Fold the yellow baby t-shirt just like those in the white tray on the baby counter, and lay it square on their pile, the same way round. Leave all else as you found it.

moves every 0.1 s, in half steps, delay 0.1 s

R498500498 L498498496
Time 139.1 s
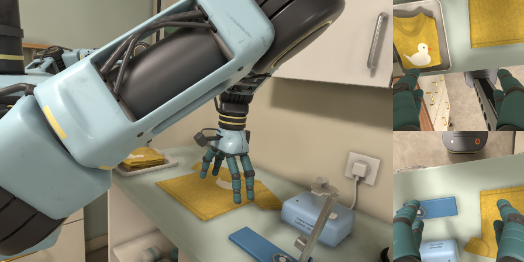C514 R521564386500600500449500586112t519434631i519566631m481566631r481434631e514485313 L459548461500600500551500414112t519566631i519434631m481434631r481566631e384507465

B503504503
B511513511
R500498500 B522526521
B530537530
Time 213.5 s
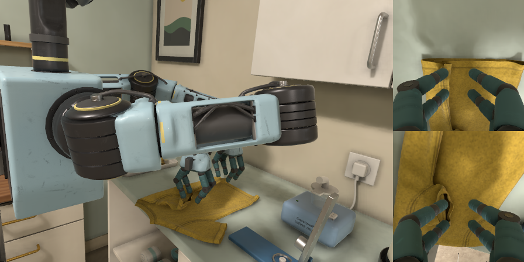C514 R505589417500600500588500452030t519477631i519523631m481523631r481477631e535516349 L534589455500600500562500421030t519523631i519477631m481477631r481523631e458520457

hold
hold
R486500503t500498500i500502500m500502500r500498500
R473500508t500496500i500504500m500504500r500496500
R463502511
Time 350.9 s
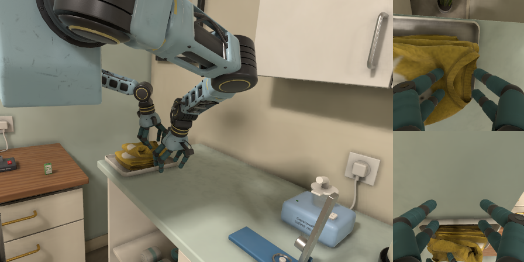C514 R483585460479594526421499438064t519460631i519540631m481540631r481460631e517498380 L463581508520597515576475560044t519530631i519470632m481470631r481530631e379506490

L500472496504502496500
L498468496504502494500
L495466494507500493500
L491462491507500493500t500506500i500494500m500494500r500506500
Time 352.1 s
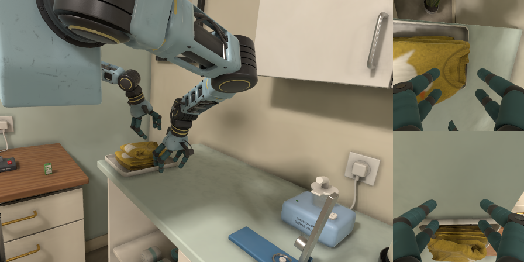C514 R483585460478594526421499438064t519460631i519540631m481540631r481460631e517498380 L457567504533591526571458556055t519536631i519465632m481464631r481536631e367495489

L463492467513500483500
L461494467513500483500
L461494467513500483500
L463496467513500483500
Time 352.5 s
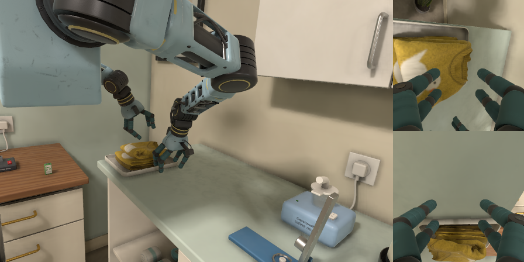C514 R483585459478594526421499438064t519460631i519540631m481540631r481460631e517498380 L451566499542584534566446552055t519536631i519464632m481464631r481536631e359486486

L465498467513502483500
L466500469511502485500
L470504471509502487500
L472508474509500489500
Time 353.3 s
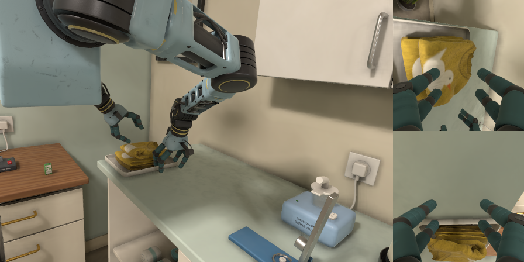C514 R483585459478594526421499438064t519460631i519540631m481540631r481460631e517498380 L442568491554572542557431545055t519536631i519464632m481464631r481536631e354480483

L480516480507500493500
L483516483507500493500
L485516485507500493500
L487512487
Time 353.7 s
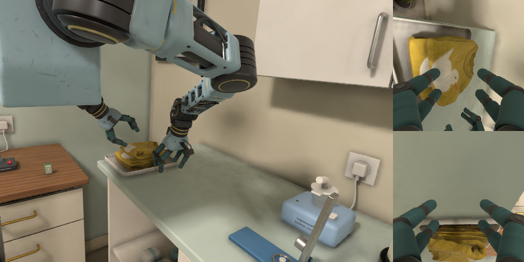C514 R483585459479594526421499438064t519460631i519540631m481540631r481460631e517498380 L439571489557568545554427542055t519536631i519464632m481464631r481536631e354481483

hold
hold
L498500496
hold
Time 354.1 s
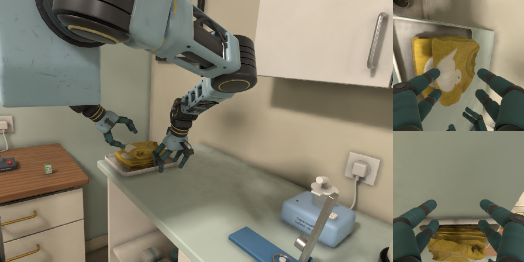C514 R483585459479594526421499438064t519460631i519540631m481540631r481460631e517498380 L438572488558567546553426541055t519536631i519464632m481464631r481536631e354482483

hold
L498506498502500496500t500497499i500504499m500504499r500496499
L498514496507500493500t500494500i500509499m500509499r500491499
L496524496509500491500t500499500i500502500m500502500r500498500
L498530496509500491500t500495500i500507499m500507499r500493499
L498534496509500489500t500498500i500502500m500502500r500498500
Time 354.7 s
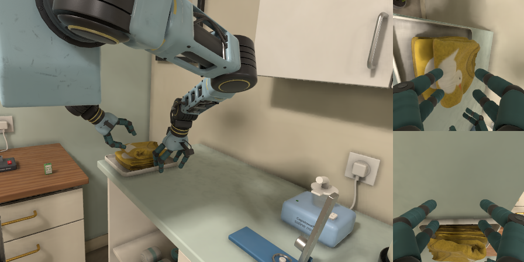C514 R483585459479594527421499438064t519460631i519540631m481540631r481460631e517498380 L438573488560564547551423540046t519532631i519470631m481470631r481531631e355484483

L498534496511500487500t500495499i500508499m500507499r500493499
L498530496511500487500t500499500i500501500m500501500r500499500
L500524498509500489500t500496499i500506499m500506499r500494499
L502518498t500500501i500500501m500500501r500500501
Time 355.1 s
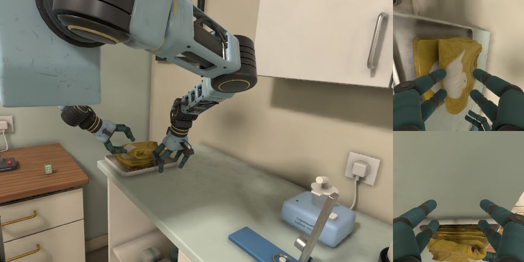C514 R483585459479594526421499438064t519460631i519540631m481540631r481460631e517498380 L438579488565557551545418535038t519529630i519474631m481474630r481526630e357492483

L504512500t500497500i500506499m500505500r500495500
L506508502t500497501i500501501m500502501r500498501
L508506503498500502500t500496500i500504500m500504500r500496500
L508506503498500504500t500496501r500497501
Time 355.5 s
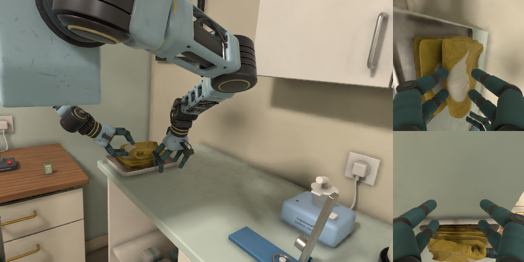C514 R483585459479594527421499438064t519460631i519540631m481540631r481460631e517498380 L438581489566555551543416534032t519526631i519478630m481477631r481523630e357494483

L506504502496500506500t500495500i500504500m500504500r500496500
L504504502t500495500m500504500r500496500
L504504500496500506500t500498500m500502500
L504506500t500495498i500507498m500507498r500492498
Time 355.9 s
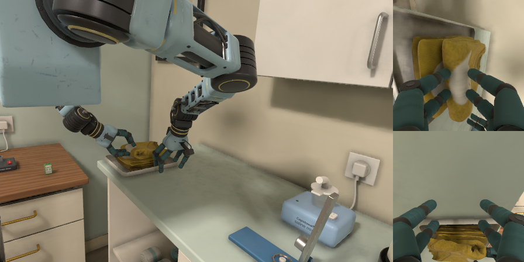C514 R483585459479594527421499438064t519460631i519540631m481540631r481460631e517498380 L439582490565557550545418535022t519520631i519481631m481481631r481519631e358494484

L504506500496500506500t500495500i500504500m500504500r500496500
L504504500i500503501m500503501r500496501
L502504500496500506500t500497501i500502501m500502501r500498501
Lt500499500i500502500m500501500r500498500
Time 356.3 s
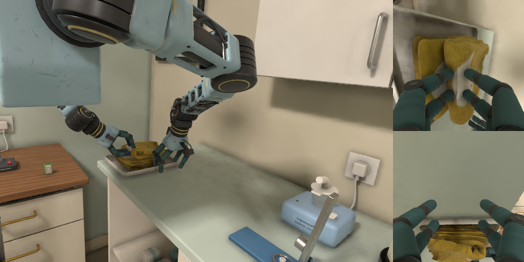C514 R483585459479594527421499438064t519460631i519540631m481540631r481460631e517498380 L440583490563560549547420537014t519515631i519486630m481486630r481514631e358494484

L500500498t500495498i500508497m500507497r500492497
Lt500491497i500512495m500512495r500487495
Lt500492497i500511496m500512496r500488495
Li500508497
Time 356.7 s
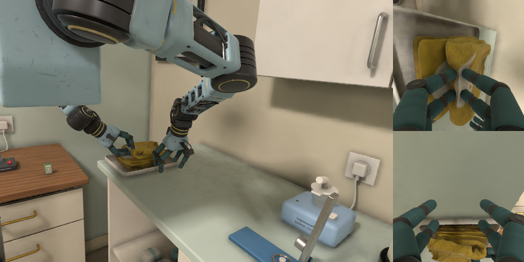C514 R483585459479594526421499438064t519460631i519540631m481540631r481460631e517498380 L440584490562562548548421538003t519511630i519492629m481490629r481509630e358494484

Lt500495498i500508497r500490496
Lm500510496
hold
Lt500494498
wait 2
Li500509497
hold
L498500496m500511496
L495500494i500509496
L493500491r500489496
L491498491
L491498491t500493497
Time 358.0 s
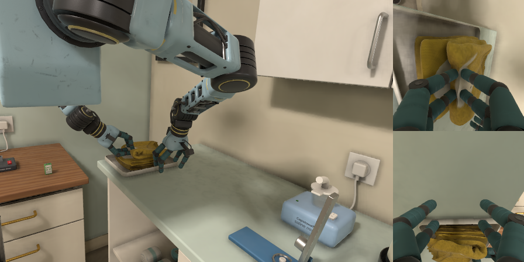C514 R483585459479594526421499438064t519460631i519540631m481540631r481460631e517498380 L440584490562562548548421538002t519510630i519492629m481491630r481509630e358494484

L491498489
L491500489m500511495
L491500489
L491500489
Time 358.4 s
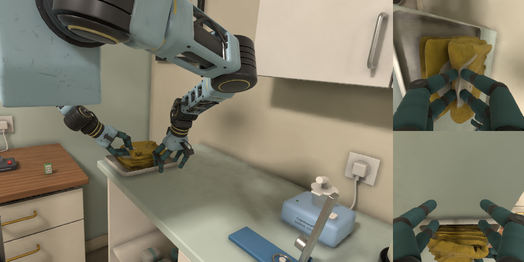C514 R483585459479594526421499438064t519460631i519540631m481540631r481460631e517498380 L438584488562562548548421538002t519510630i519492629m481490630r481509630e357493484

L491500491502500500500r500489495
L493500491
L495498494
L497498494
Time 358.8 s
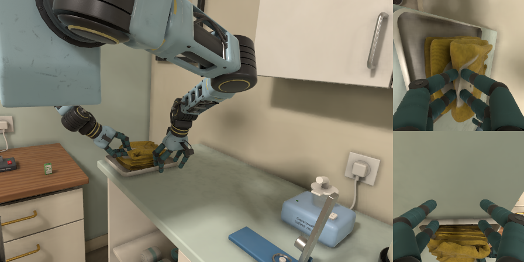C514 R483585459479594526421499438064t519460631i519540631m481540631r481460631e517498380 L437584487562561549548421538002t519510630i519492629m481490630r481509630e357493483

hold
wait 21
L498498496
L496498496
L493498493
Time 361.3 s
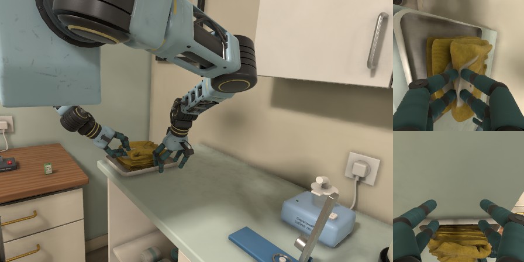C514 R483585459479594526421499438064t519460631i519540631m481540631r481460631e517498380 L436584487562561549548421537002t519510630i519492629m481490630r481509630e357493483

L491498491
L491498489
L489498489
L489498489
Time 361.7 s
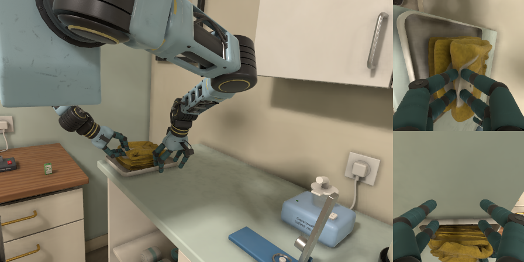C514 R483585459479594526421499438064t519460631i519540631m481540631r481460631e517498380 L435584486562561549548421537002t519510630i519492629m481490630r481509630e357493483

L489498489
L489498489500498500500
L489498489
L489498489
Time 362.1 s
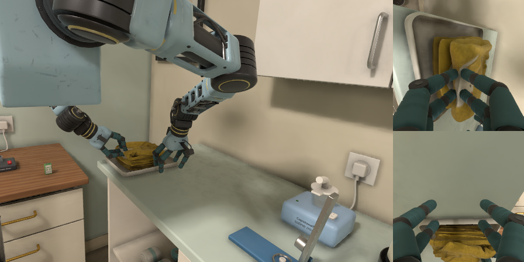C514 R483585459479594526421499438064t519460631i519540631m481540631r481460631e517498380 L433584485562561549548421538002t519510630i519492629m481490630r481509630e356492483

L491498491
L493498491
L493498491
hold
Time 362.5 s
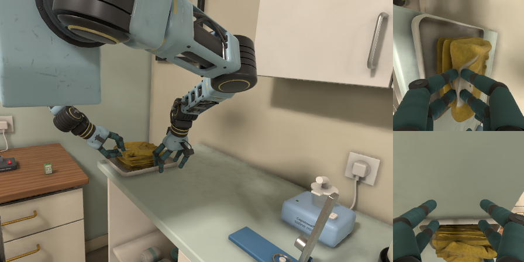C514 R483585459479594526421499438064t519460631i519540631m481540631r481460631e517498380 L432584484562561549548421538002t519510630i519492629m481490630r481509630e356492483

hold
hold
hold
L502498500498500502500
L504498500496500504500
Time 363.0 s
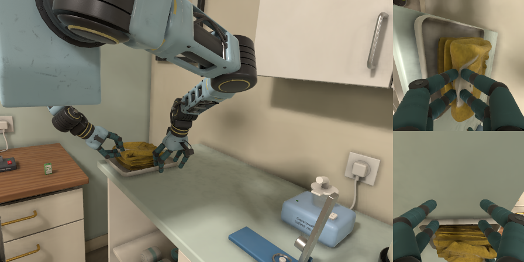C514 R483585459479594526421499438064t519460631i519540631m481540631r481460631e517498380 L432584483562561549548421538002t519510630i519492629m481490630r481509630e356492483

L508496503496502506500
L510496503496502506500
L509494507495502508500
L511494507493500507500
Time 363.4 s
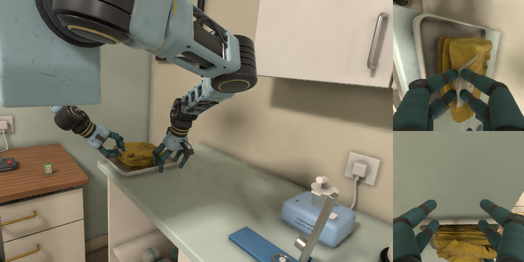C514 R483585459479594526421499438064t519460631i519540631m481540631r481460631e517498380 L433584484560564547550423540002t519510630i519492629m481490630r481509630e356491483

L511494509493500509500
L511496507493500509500
L511496507493500509500
L512496505491500509500
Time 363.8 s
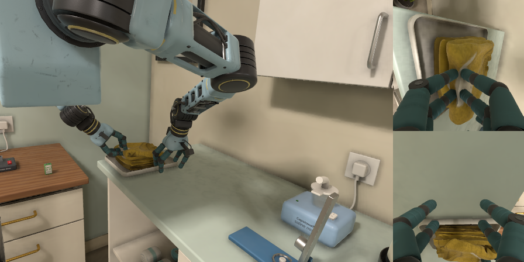C514 R483585459479594527421499438064t519460631i519540631m481540631r481460631e517498380 L434583486557569545554427542002t519510630i519492629m481490630r481509630e356489484

L512496505491500509500
L510494505493500509500
L510496503493500507500
L508496503493500507500
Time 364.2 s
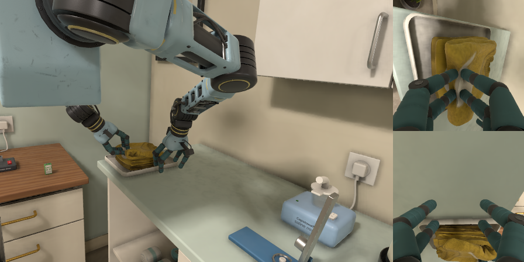C514 R483585459479594527421499438064t519460631i519540631m481540631r481460631e517498380 L436583487554573542557432545002t519510630i519492630m481490630r481509630e356488484

L508496503496500506500
L506496502496500506500
L502498500
hold
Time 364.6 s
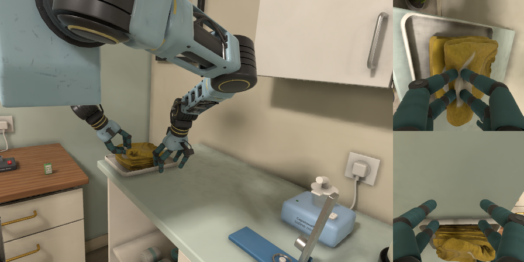C514 R483585459479594526421499438064t519460631i519540631m481540631r481460631e517498380 L437582487551576540560435547002t519510630i519492630m481490630r481509630e356488484

hold
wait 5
L500498498502500500500t500495498i500507497m500509496r500492496
L500496498t500501500i500499500m500501499r500499499
Lt500507501i500492501m500494500r500507500
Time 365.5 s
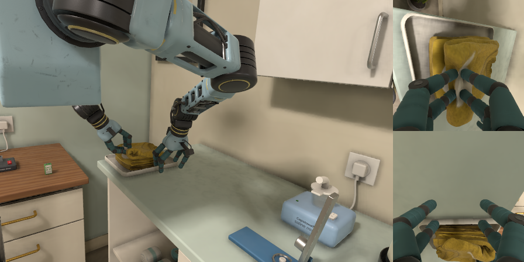C514 R483585459479594527421499438064t519460631i519540631m481540631r481460631e517498380 L437582488550577539560436548002t519510630i519492630m481490630r481509630e357488484

L500494498t500511501i500487502m500489501r500512501
L500494498t500508501m500491501r500510501
L500492496t500508501i500490501m500491501r500510501
L498490496t500505500m500494500
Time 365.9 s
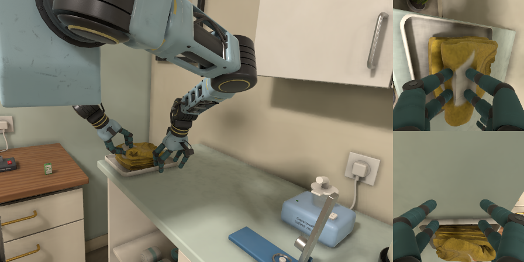C514 R483585459479594526421499438064t519460631i519540631m481540631r481460631e517498380 L437582488550577540561436547023t519520631i519481631m481481631r481519631e356487484

L498486494498500502500t500506500i500494500m500494500r500506500
L497480494496500506500i500495500m500495500r500505500
L497470494491500511500t500505500i500495500m500494500r500505500
L498462498489500517500t500505500i500495500m500495500r500505500
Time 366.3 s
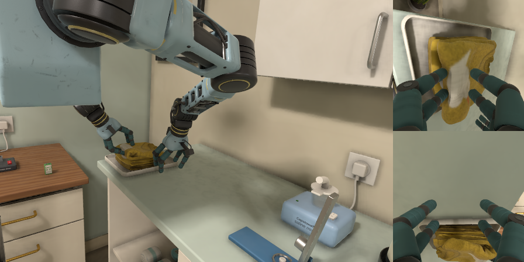C514 R483585459479594526421499438064t519460631i519540631m481540631r481460631e517498380 L437580487550578539561437548035t519526631i519475632m481475631r481525631e356486484

L504452502482500523500i500495500m500495500r500505500
L513448509478500528500t500503500
L527452516475500532500r500502500
L538462523473500534500
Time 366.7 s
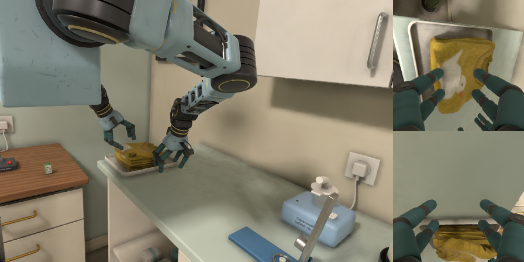C514 R483585459479594527421499438064t519460631i519540631m481540631r481460631e517498380 L437573489538587531568450554045t519531631i519469631m481469631r481531631e355481484

R500500498 L548476530471500534500
L553490534469500534500
L555502537469502534500e576580530
L553510534471502534500
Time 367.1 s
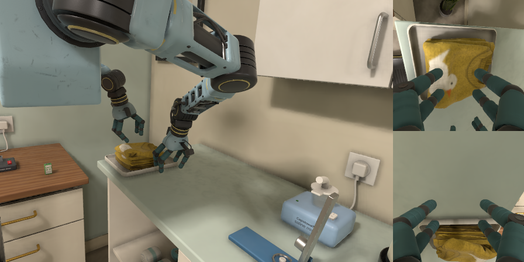C514 R483585460479594527421499438064t519460631i519540631m481540631r481460631e517498380 L444570494521596518575472560047t519531631i519469631m481469631r481531631e363491487

L548516528475502530500
L538522523480500526500
L529524516484500519500
L519522510489500513500
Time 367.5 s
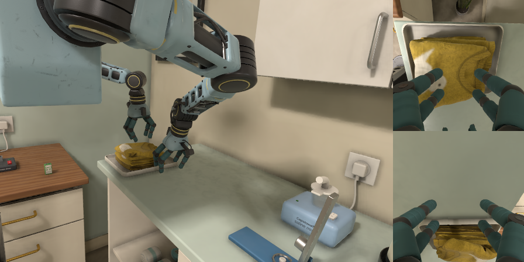C514 R483585460479594526421499438064t519460631i519540631m481540631r481460631e517498380 L451573499505600504579494561047t519531631i519469631m481469631r481531631e375501490

L510516503
L504508500498500504500
hold
hold
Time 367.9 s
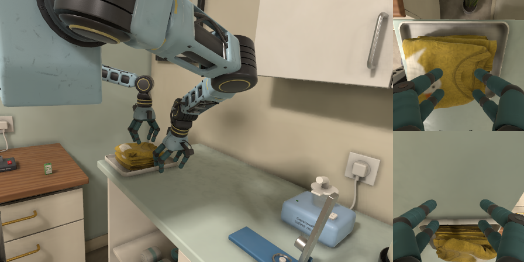C514 R483585460479594527421499438064t519460631i519540631m481540631r481460631e517498380 L453576500500600500579500561047t519531631i519469631m481469631r481531631e379503491

hold
L498506496500500502500
L496514496500498504500
L495522494498498504500
L495526494498500504500
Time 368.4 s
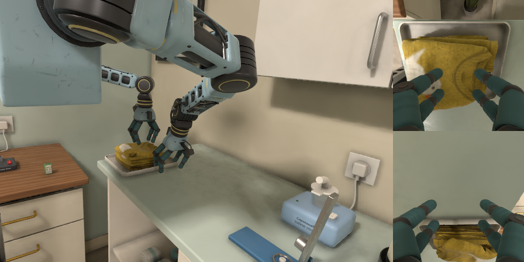C514 R483585460479594526421499438064t519460631i519540631m481540631r481460631e517498380 L453577500499600499579501562047t519531631i519469631m481469631r481531631e379504491

L496526496496500504500
L496522496498500506500
L498518498498500504500
L500516498
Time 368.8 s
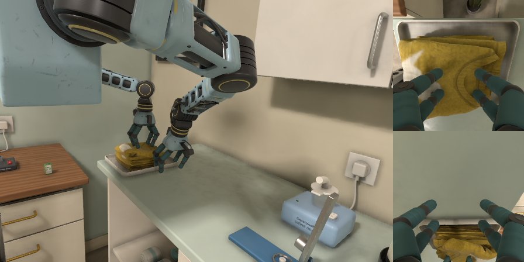C514 R483585460479594526421499438064t519460631i519540631m481540631r481460631e517498380 L452581499497600498579504562047t519531631i519469631m481469631r481531631e381505490

L504510500
L504506502
L506502504
L508500505
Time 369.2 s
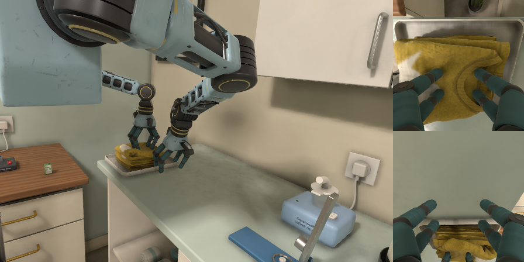C514 R483585460479594527421499438064t519460631i519540631m481540631r481460631e517498380 L453583500496600497579505562047t519531631i519469631m481469631r481531631e382507490

L507498507
L509498507
L509498507
L509498507
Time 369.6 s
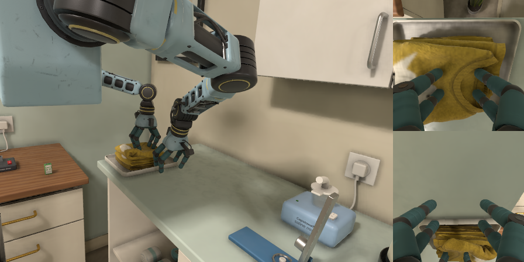C514 R483585460479594526421499438064t519460631i519540631m481540631r481460631e517498380 L454583501496600497579505562047t519531631i519469631m481469631r481531631e383507490

L507498507
L507498507
L508498505
L508498505
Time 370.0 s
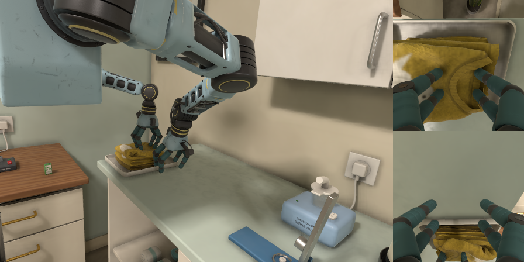C514 R483585460479594526421499438064t519460631i519540631m481540631r481460631e517498380 L455583502496600497579505562047t519531631i519469631m481469631r481531631e385508490

L506498502
hold
hold
hold
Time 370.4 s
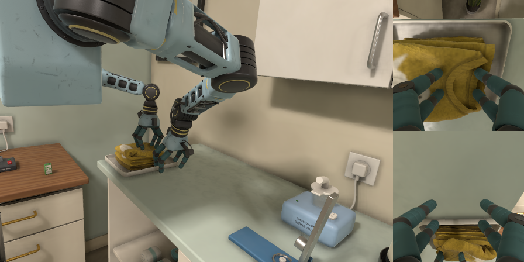C514 R483585460479594526421499438064t519460631i519540631m481540631r481460631e517498380 L456583503496600497579505562047t519531631i519469631m481469631r481531631e386508490

hold
L500494498
L500488498
L500480496
L498474496502498498500t500501500m500499500r500501500
L498468494504492496500
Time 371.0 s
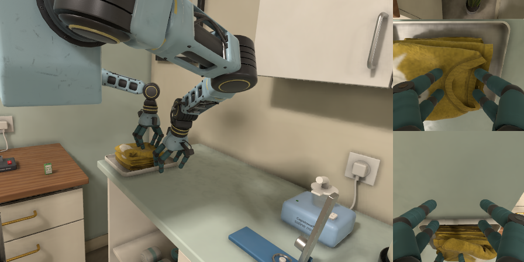C514 R483585460479594526421499438064t519460631i519540631m481540631r481460631e517498380 L456582504496600497579505562047t519531631i519469631m481469631r481531631e386508490

L498466494504484494500t500503500i500497500m500497500r500503500
L498468494504474494500
L498472494504464496500t500504500i500496500m500496500r500504500
L498476494502456498500
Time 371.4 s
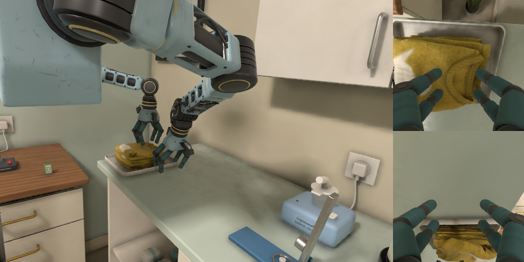C514 R483585460478594526421499438064t519460631i519540631m481540631r481460631e517498380 L456577503499600499574502567051t519534631i519467631m481467631r481533631e383506491

L498482494502452498500t500504500i500496500m500496500r500504500
L498486496500450500500
L498490494500450500500t500504500i500495500m500496500r500505500
L498492494500450500500
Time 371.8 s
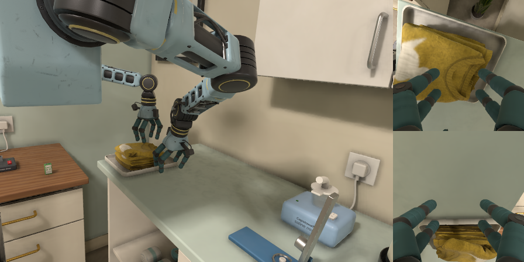C514 R483585460478594526421499438064t519460631i519540631m481540631r481460631e517498380 L456574503500600500553500585059t519538631i519463631m481463631r481537631e382505491

L498494494500450500500t500504500i500496500m500496500r500505500
L498496494500448500500r500503500
L498496494500448500500t500504500i500496500m500495500r500504500
L498498494500448500500
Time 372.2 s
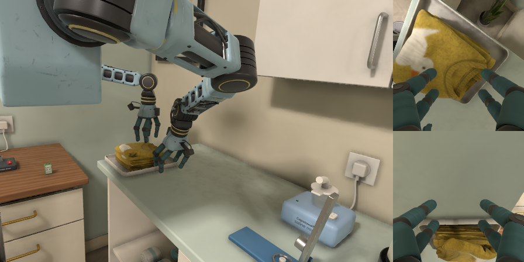C514 R483585460479594526421499438064t519460631i519540631m481540631r481460631e517498380 L456573502500600500531500595066t519542631i519459632m481460631r481541631e381505491

L498498494500450500500t500503500i500495500m500495500r500504500
L498500494500450500500t500502500m500497500
L498500494500450500500
L498500494500450500500
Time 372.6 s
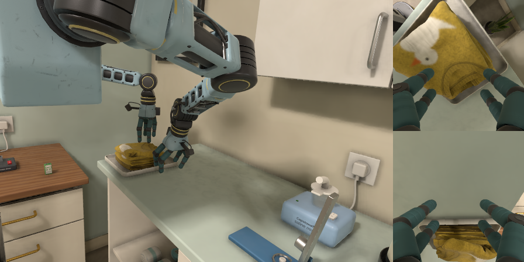C514 R483585460479594526421499438064t519460631i519540631m481540631r481460631e517498380 L456573502500600500500500600075t519545631i519454632m481455631r481545631e381506490

L498502494500450500500
L498502494500450500500
L498504494500450500500
L498506494502450500500
